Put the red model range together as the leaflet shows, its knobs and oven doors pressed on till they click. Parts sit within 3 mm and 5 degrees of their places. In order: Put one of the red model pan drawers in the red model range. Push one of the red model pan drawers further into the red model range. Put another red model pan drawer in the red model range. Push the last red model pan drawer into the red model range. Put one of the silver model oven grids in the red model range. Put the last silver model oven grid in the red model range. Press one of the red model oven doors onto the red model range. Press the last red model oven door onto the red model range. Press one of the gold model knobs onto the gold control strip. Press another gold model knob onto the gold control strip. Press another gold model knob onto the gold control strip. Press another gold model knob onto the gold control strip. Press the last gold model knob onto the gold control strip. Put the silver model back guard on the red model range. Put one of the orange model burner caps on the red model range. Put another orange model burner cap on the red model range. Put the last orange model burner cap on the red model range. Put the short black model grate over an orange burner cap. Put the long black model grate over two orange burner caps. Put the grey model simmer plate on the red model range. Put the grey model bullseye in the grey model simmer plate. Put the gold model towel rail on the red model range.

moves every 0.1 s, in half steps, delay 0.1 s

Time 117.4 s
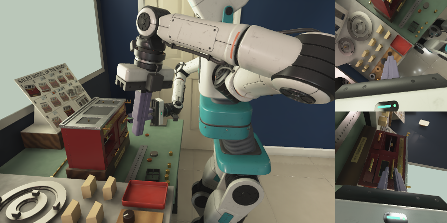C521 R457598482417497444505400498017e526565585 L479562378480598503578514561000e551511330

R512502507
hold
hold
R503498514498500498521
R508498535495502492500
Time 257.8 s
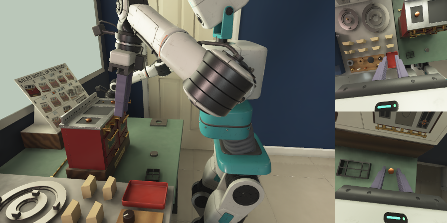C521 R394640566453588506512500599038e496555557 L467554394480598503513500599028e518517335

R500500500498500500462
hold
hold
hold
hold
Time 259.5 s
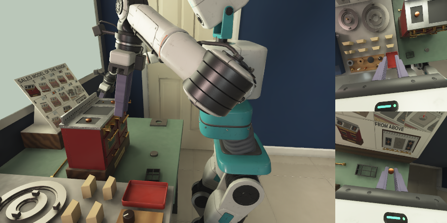C521 R395613564453588504509500600020e499539567 L467554394480598503513500599028e518517335

R517396457498490498500e517440515 L500500500
R520400447498490498500e515444509
R524406438500488498500e514448505
R527414430500488498500e514452501
R529420422498486498500e512456497
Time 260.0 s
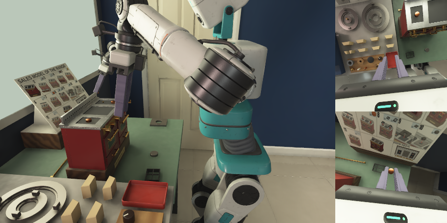C521 R400585550454589500499500600020e503522571 L466554394480598503513500599028e518516335

R532428414498486498500
R534434410500486500500
R536444406500486500500
R539452402498484498500
R539460396498484498500e498468476
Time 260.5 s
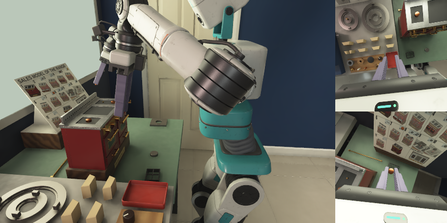C521 R410567526455589494486500599020e506511569 L467554394480598503513500599028e518517335

R541470395500484500500e496466472
R541480393500482500500
R541492395498482500500
R541514399498480502500
R536536410498478502500e485504479
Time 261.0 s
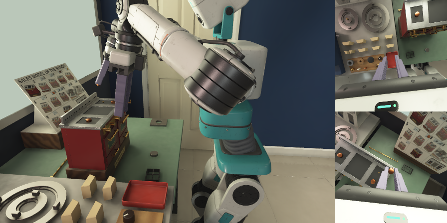C521 R422561497456589486470500595020e503504561 L467554394480598503513500599028e518517335

R522550445498484500500
R507552480
R500542498500498500500
R500526502
R500510502
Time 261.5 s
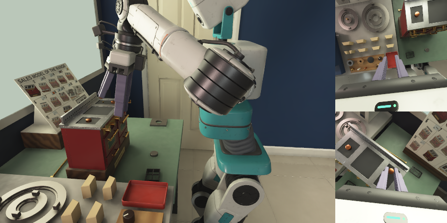C521 R426573487457589482461500592020e500508559 L466554394480598503513500599028e518517335

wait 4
R500500500
R500502500
R502506500
R502508502498500500500
R502508502
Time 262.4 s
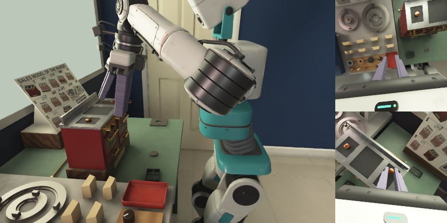C521 R426574487457589482461500592020e500509559 L467554394480598503513500599028e518517335

R502508500
R500510500
R500510500
R500510500
R500510500
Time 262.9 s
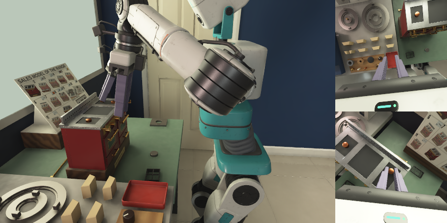C521 R426577487457588481461501592020e500510560 L467554394480598503513500599028e518517335

hold
R498508500
hold
R498502500500500502500
hold
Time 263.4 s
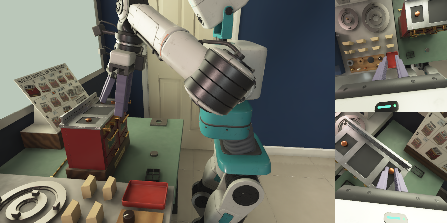C521 R426578487457588481461501592020e500510560 L467554394480598503513500599028e518517335

hold
R498502500500500500510
R498502500500500500508
hold
hold
R502498500
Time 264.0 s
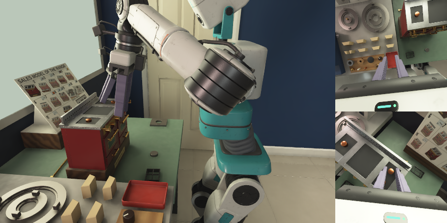C521 R426579487457588481461501592030e500511560 L467554394480598503513500599028e518517335

R504492500
R508484503
R514472505e513480509
R519460509
R519462509
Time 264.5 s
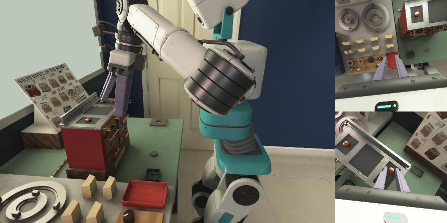C521 R428575488457588481461501592028e501508561 L466554394480598503513500599028e518517335

R514470507
R506484502
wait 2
R500500500
R502498502 L500500500500502500540
R510488507500502498500 L502504502498508500540
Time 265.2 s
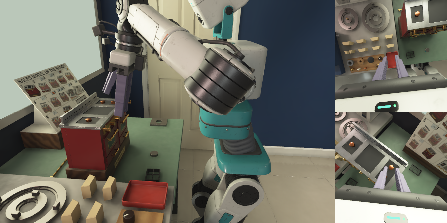C521 R431569489457588481461501592028e504505563 L467554394480598503513500599028e518517335

R523478518500506496500 L504510506496518498540
R543468541501512492500 L511532521492534495534
R564464564501516488500e549480545 L517558537490546495500
R575468581501518488500e562482556 L523576550490552495500
R580474588501518488500e568494561 L524586556490554493500
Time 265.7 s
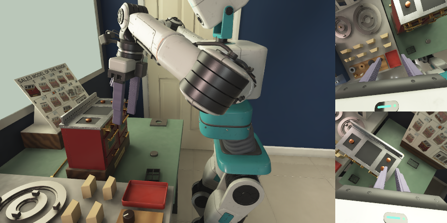C521 R440562498460590485469502595028e511502570 L469562399484599502537504593072e516517335

R580480590501518486500e570502559 L524590558492554493500
R580486594501518486500e572510557 L524592556494550494500
R582488594503518488500e575516553 L526592554494548494500
R582490594503518488500e575522547 L524592556496548494500
R580492596503520486500 L524594554498548494500
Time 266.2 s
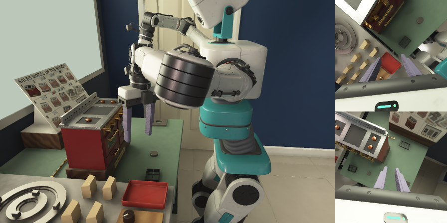C521 R462556523467594491486504599028e531504586 L476587414490600500577507563072e504517342

R578494596503520486500 L523594552498546496500
R576494591505520486500 L523596550498546496500e440526556
R572496585505520486500 L521596548498548494500e442528560
R552498564505520488500 L517592541498546494500
R531500540505516492500 L514586533500544496500
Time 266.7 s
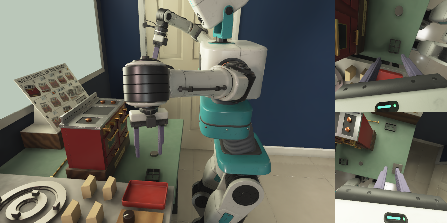C521 R483554548476597499505503600028e551514597 L482613428497600500598503521072e487524357

R515500519504508494500 L507566519500534496500
L503540508500520498500
L500518504502510500500
hold
L500500498
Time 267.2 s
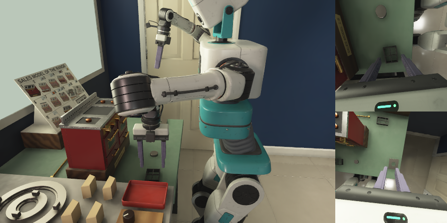C521 R487554553480598502512500599028e553515598 L484629434500600500600500494072e481532365

hold
L500500500
L500508500
L500518500
L498532502500498498500
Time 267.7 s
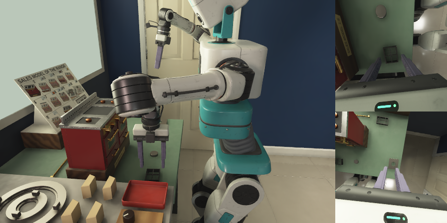C521 R487554553480598503512500599028e553515598 L484629433499600500600501494072e481532364

L498540502
L500540500e493516512
L500534500e495516512
L500522500e498512506
L500514500
